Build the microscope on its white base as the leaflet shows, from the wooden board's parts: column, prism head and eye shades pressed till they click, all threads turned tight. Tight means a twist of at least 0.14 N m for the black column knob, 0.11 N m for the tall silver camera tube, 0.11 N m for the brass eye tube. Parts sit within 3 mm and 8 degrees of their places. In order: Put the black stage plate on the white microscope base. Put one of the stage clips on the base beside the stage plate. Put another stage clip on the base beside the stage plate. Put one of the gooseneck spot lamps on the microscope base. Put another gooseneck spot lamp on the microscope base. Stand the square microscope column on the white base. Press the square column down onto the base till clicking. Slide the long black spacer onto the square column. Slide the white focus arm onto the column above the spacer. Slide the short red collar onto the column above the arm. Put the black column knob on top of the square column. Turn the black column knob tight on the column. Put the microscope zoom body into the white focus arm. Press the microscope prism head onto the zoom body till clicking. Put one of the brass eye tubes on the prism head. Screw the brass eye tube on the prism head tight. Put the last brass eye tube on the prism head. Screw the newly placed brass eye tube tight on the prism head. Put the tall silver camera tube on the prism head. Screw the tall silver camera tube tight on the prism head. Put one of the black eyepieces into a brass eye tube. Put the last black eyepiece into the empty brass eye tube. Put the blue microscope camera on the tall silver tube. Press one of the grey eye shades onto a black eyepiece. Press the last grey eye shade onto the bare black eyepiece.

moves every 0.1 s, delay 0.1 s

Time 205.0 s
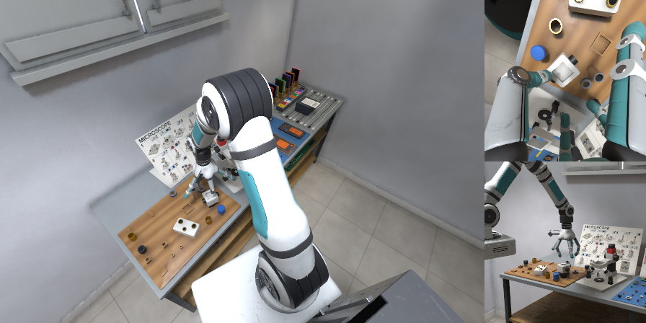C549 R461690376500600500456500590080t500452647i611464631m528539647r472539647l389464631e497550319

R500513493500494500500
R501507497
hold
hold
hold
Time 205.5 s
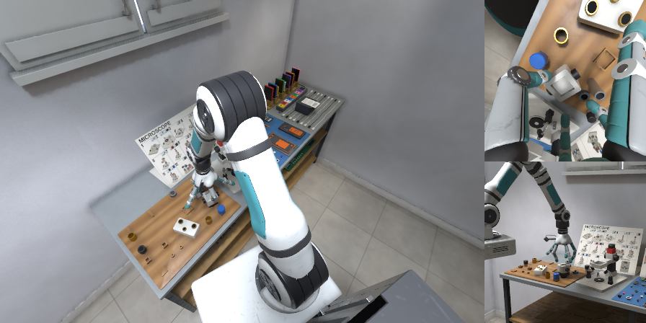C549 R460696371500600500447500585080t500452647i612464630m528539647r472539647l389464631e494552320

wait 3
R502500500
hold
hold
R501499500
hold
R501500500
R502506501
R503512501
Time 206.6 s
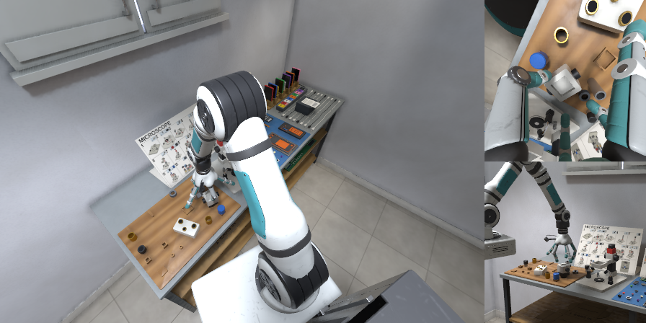C549 R460696372500600500448500585080t500452647i612464630m528539647r472539647l389464631e494552320

R503517501499500500500
R502518500
R501516500
R501511499
R501505499
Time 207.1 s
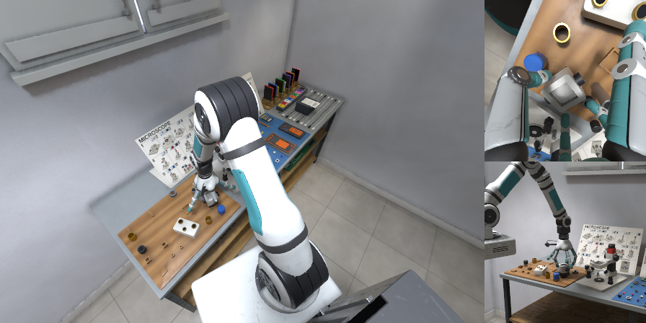C549 R461705372500600499448501585080t500452647i612464630m528539647r472539647l389464631e492557325

hold
R501499500
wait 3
Rt500504500i501500499m498497500r502497500l498499498
R502500499500499500500t500507500m496494500r504494500
Rt500510500m494492500r506491500
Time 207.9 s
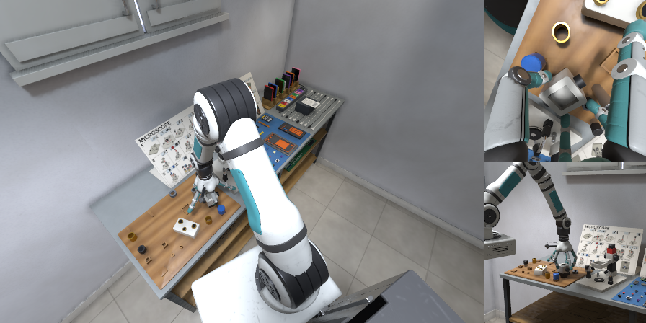C549 R461707372500600499447500585077t500454647i612464630m527537647r473538647l389464631e491558326

R501500500t500511500m493491500r507490500
Rt500503500i502499498m499499500r501499500
Rt500512495i500500499m494492496r506492496l501500500
Rt500524488i498500502m489483491r512483491l503501503
Rt500531483i494502505m484476487r516476486l506502505
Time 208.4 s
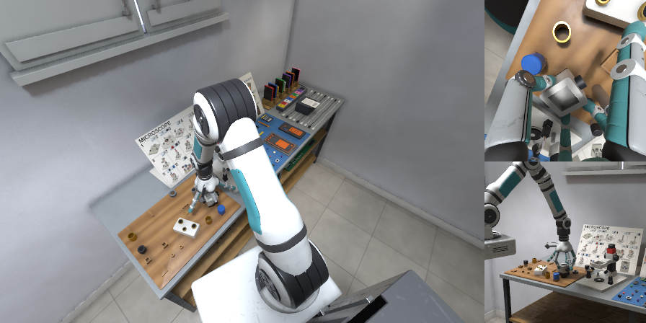C549 R461707372500600499447501585060t500462646i610465632m521532646r478532646l390464632e491558326

Rt500530485i494502505m487477489r514476488l506502505
Rt500530485i494502505m488476489r512475489l506502505
Ri494502505m490475489r510475489l506502504
Ri496501503l504501503
hold
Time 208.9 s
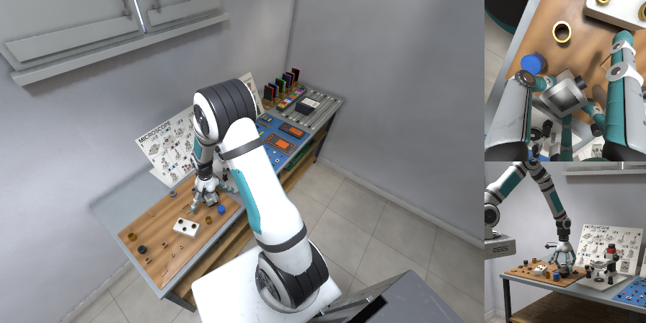C549 R461707372500600499447501585057t500464646i602467639m518531645r481531645l400467640e491558326

Rm491475489r509475489
hold
R501497499m492474489r509474489
hold
Ri499500500m492474489r508474489
hold
Rt500531484m493474489r506474489
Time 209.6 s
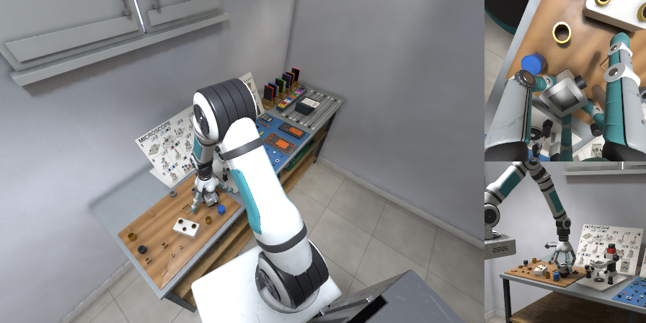C549 R461707372500600499447501585057t500463646i600468640m519530645r481530645l400467640e491558326

R502494500i496501502
R502488501i494502503
R504479504500499501500i494502503m494474490r506474489
R508471510500498501500i495502503m495474490
R513466518500498500500i495502502r505474490
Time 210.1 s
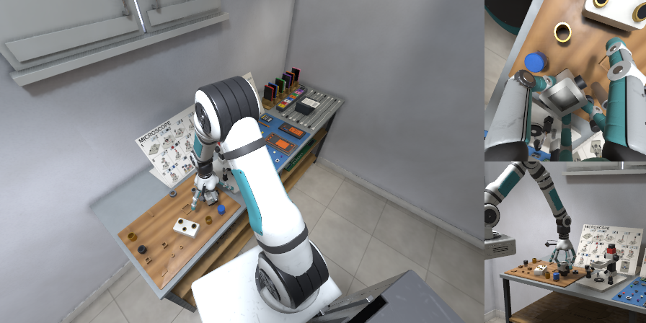C549 R462701373499600499446500584057t500463646i593469643m519530645r481530645l400467640e495554323

R518466526500497500500
R521467532500497500500
R523469535500497500500
R524472536500497500500m496474490r504474490
R525475536500497500500
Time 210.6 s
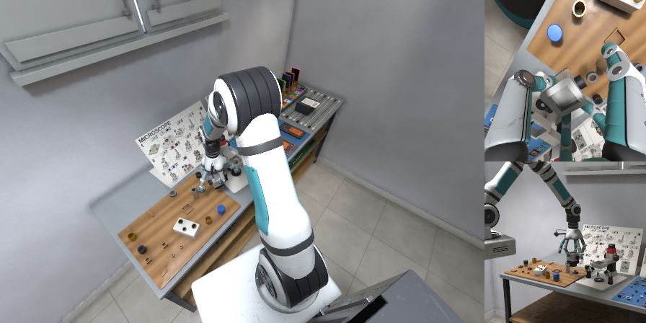C549 R470686387499600499442500581057t500463646i589471645m519530645r481530646l400467640e502551322

R525477537500497500500m497474490r503474490
R526479538501497500500
R526482538501497500500
R525485536500497500500m498474490r502474490
R521491531500498500500
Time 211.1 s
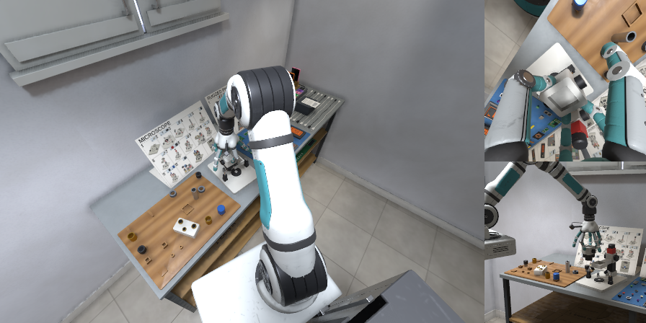C549 R483675407499600499437500578057t500462646i589471645m519530645r481530646l400467640e509553328

R516498524501498500500
R510504514m499474490r501474490
R504508505
R501507501
Rr500473490
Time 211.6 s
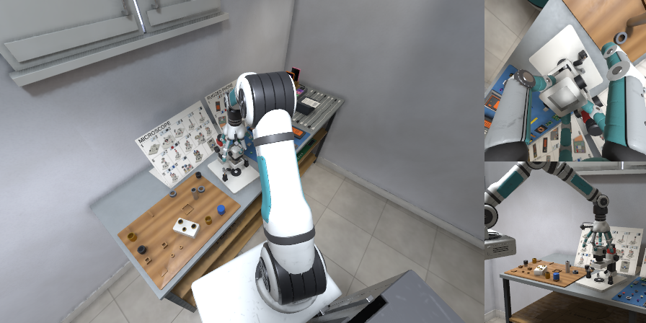C549 R491675418499600499435499576057t500462646i589471645m520530645r480530646l400467640e511558334

R501499499
Rm500474490r499474490
hold
hold
Rm501474490
hold
R500498499m502474491r498474491
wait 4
Rm503473491r497474491
hold
hold
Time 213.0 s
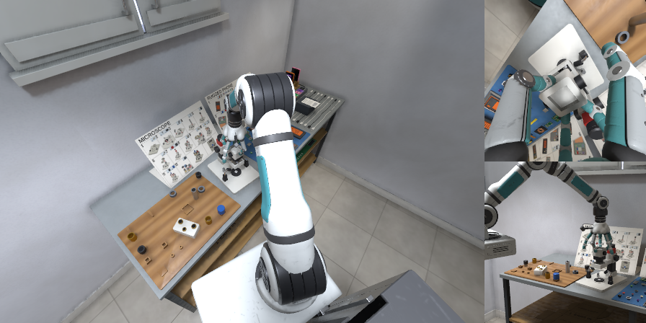C549 R490677418499600500435499576057t500462646i589471645m520529645r480529646l400467640e511559335

R500500499
R500502499t500533483m504474490r496474491
R500503499499500500500
R500502499
R500503499m505474491r495474491
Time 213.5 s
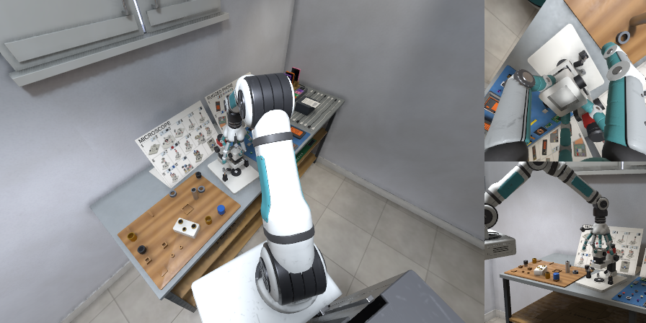C549 R490678418499600499435500576057t500462646i589471645m520529646r480529646l400467640e511559335

R500503499
R500503499500499500500
R500503500
R500504500m506473491r494474491
R500503499499500500500
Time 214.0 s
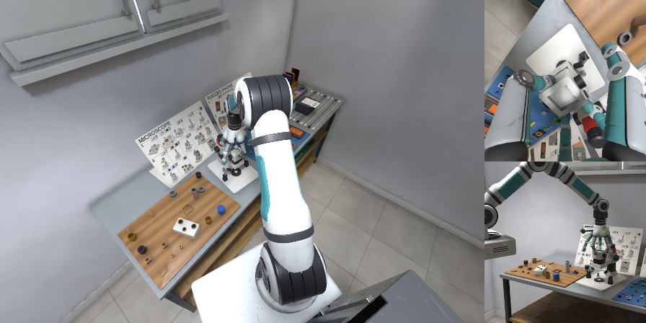C549 R490681418499600499434500576057t500462646i589471645m520529646r480529646l400467640e510561337

R500503499
R501503499
R501503499
R501504499
R501504499
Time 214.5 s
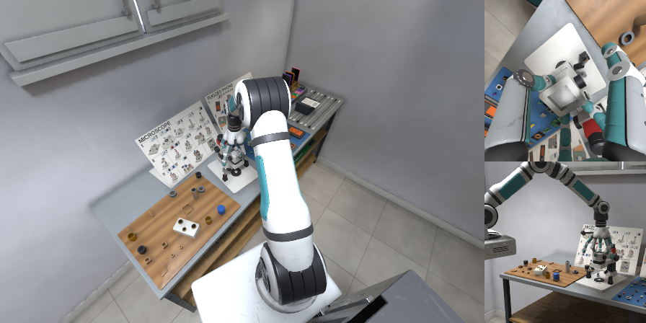C549 R490683418499600498435501576057t500461646i589471645m520529646r479528646l400467640e510562338

R501503499
R501503499
R501503498
R501503498
R501503499
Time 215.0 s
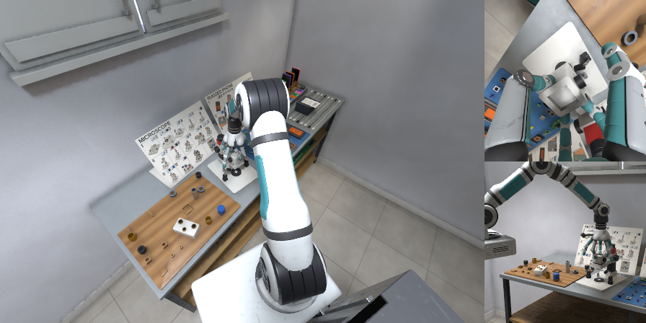C549 R490687418499600498435501576057t500461646i589471645m520529646r479528646l400467640e510564339

R501504499
R501504499
R501498499500500500500m506473491r493474492
hold
hold
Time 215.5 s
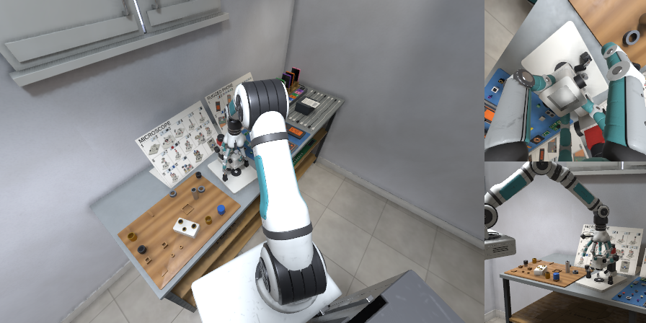C549 R490688419498600498435500576057t500461646i589471645m520528646r479528645l400467640e510564340

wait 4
Rt500531485m503477491r497478492
R501500499t500515495m501489497r500490497
Rt500499500m500500501r500500501
R501500499m501500500r499500500
Rm501500500r498500500
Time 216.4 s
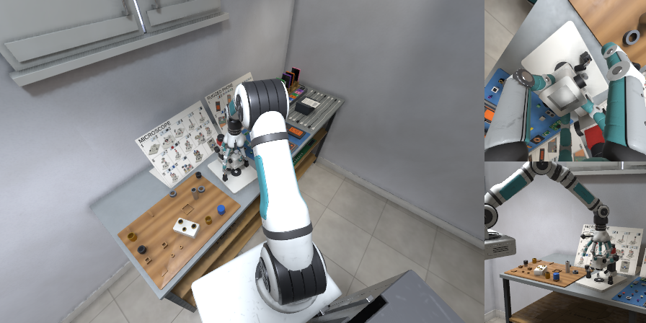C549 R490688419499600498435500576059t500459646i589471645m520530646r479529646l400467640e510564340

Rt500500499m501500500r498500500
Rt500499500i503499499m503502500r497502500l498499499
Rt500495500i507498497m506506500r494506500l496499497
Rt500491500i515495492m509509500r492509500l494498496
R500499499t500493500i515495490m506507500r495507500l496499497
Rt500498500i513496491m503504500l492497493
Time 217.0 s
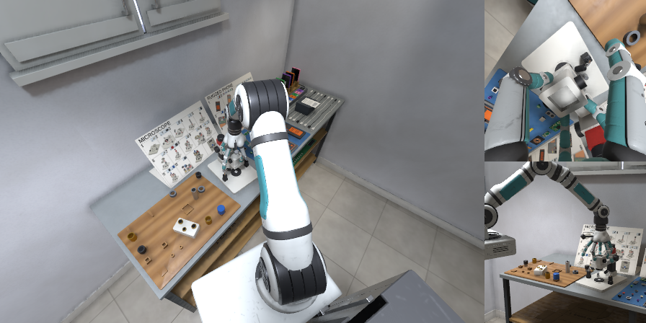C549 R490688418499600498435501576074t500454646i596469642m526535646r474535646l398467639e510564340

R500498499i510497492m500501500r500501500l493498494
R500493498500497500500i507498494l493498494
R499488496500493500500l495499496
R495484491500489500500i502499498
R491482485500486500500
